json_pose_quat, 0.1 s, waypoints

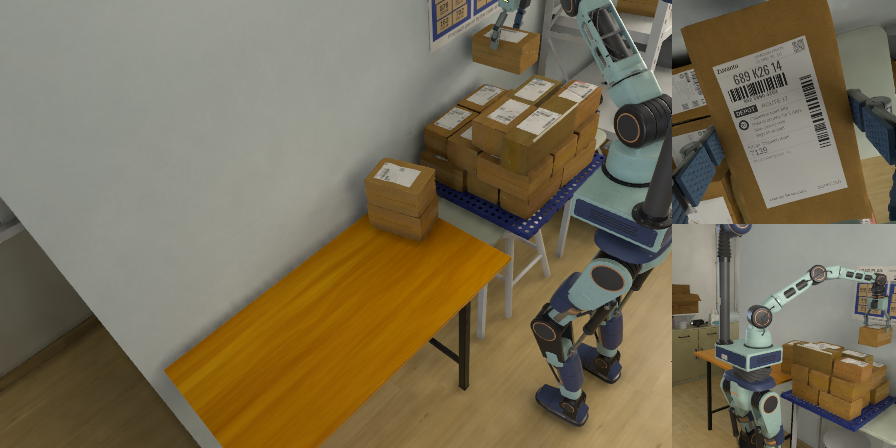R 636 -327 1153, 18 0 -98, 0 -100 0, 112. Base. Camera -329 1184 2027, 60 -41 -68, -67 -72 -16
{"arm": {"position": [0.636, -0.327, 1.153], "rotation": [0.001, 0.996, -0.001, 0.090], "gripper": 0.112}, "base": [0.000, 0.000, 0.000]}

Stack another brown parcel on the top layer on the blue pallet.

{"arm": {"position": [0.638, -0.329, 1.151], "rotation": [0.002, 0.996, -0.001, 0.089], "gripper": 0.107}}
